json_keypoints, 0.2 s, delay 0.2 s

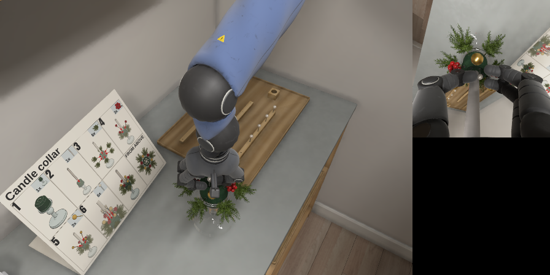R 672 -185 216, 20 -20 -96, 83 55 6, 12, tips 0 -19 159, 15 14 159, -15 17 160. Base. Camera 400 226 898, 38 -57 -73, -83 -56 0
{"arm": {"points": [647.5, -161.1, 331.4, 658.3, -193.8, 215.3, 684.8, -176.1, 217.2], "thumb": [0.0, -18.7, 158.7], "index": [15.2, 14.5, 159.4], "middle": [-15.2, 17.0, 160.3]}, "base": [0.0, 0.0, 0.000]}

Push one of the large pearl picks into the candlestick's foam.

{"arm": {"points": [648.5, -161.1, 334.3, 655.9, -194.4, 217.9, 685.4, -175.5, 219.7], "thumb": [0.0, -19.3, 158.6], "index": [15.2, 17.2, 159.9], "middle": [-15.2, 17.8, 160.2]}}
